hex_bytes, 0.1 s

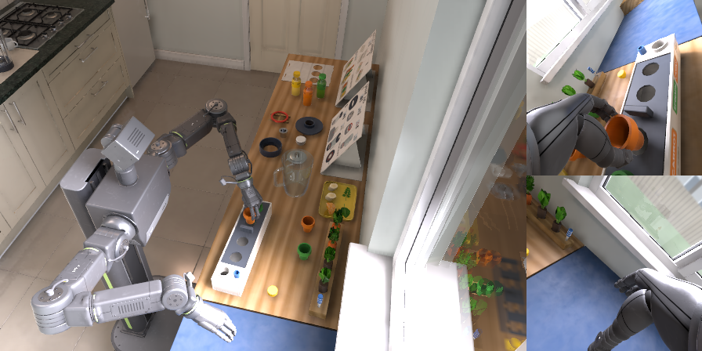R -138 1194 569, 0 100 0, 97 0 -24, 81, tips 13 -10 103, 18 89 104, 3 90 105, -11 90 102, -24 88 86. L -55 1327 1103, 2 100 1, -52 0 86, 47, tips 13 -10 104, 20 -70 105, 5 -69 105, -8 -36 47, -18 -35 43. Base. Camera 2306, 0 71 70, 100 0 0

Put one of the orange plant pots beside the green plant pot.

8008008008008008000008008008008008008008008008008008008008008008008047FE8668008008009A6800800800800800800800800800800800800800800800800800800
